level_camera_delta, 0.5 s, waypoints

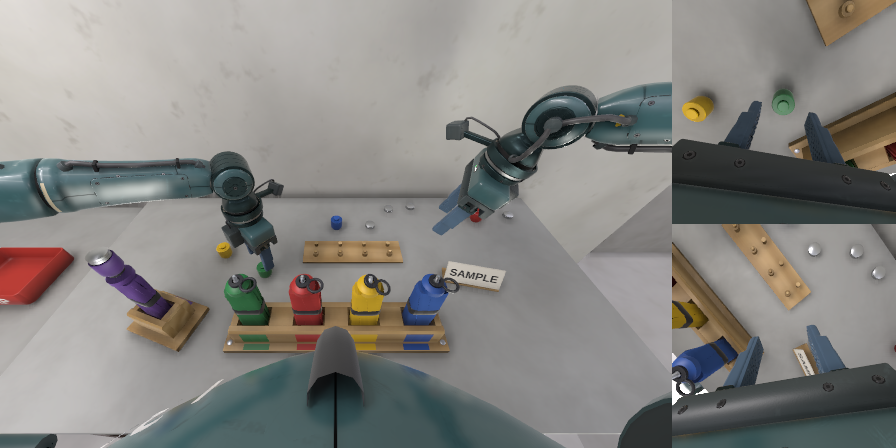R 202 310 329, -30 94 17, 45 -2 90, 55. L -167 428 327, 0 100 0, 70 0 -71, 54. Base. Head 0 45. Camera 497, 0 71 71, 100 0 0

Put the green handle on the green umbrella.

R646553628505549506500 L500502500500499500500 B500500500
